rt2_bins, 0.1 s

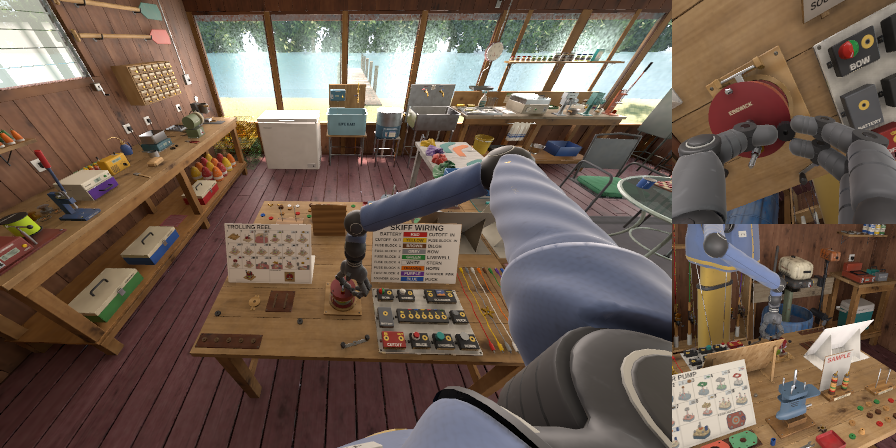R 636 -310 106, 0 0 -100, -80 -60 0, 13, tips 0 -19 159, 15 17 160, -15 17 160. Base. Camera 138 -39 937, 72 -28 -63, -37 -93 0

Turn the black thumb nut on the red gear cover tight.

0 128 127 128 128 128 93 255 128 129 128 128 127 128 128 127 128 128 128 128
